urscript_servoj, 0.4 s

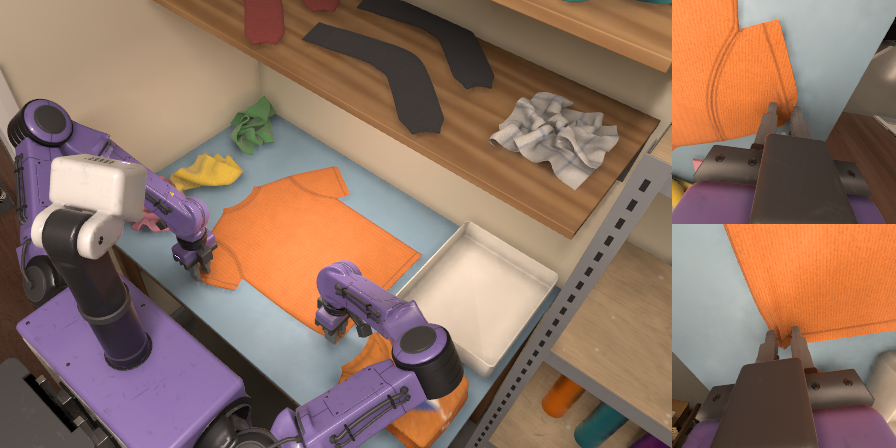R joints 108 25 53 105 -61 -68 0, 453 -86 14, 0 0 -100, 100 -1 0, 22. L joints 141 49 11 131 -72 -52 -19, 364 277 14, 0 0 -100, -100 1 0, 22. Torso joints 691. Base. Camera -88 -475 1189, 52 39 -76, 64 -77 4
servoj([1.8894, 0.4409, 0.9164, 1.8335, -1.0677, -1.1850, 0.0082]) # right
rq_move(195) # right
servoj([2.4617, 0.8501, 0.1950, 2.2888, -1.2501, -0.9024, -0.3351]) # left
rq_move(197) # left
set_torso([0.691])
set_base([0.000, 0.000, 0.0000])

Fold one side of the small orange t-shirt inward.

servoj([1.8779, 0.4323, 0.9173, 1.8059, -1.0623, -1.1853, -0.0083]) # right
rq_move(220) # right
servoj([2.4389, 0.8457, 0.2088, 2.2629, -1.2421, -0.8968, -0.3514]) # left
rq_move(221) # left
set_base([0.000, 0.000, -0.0003])
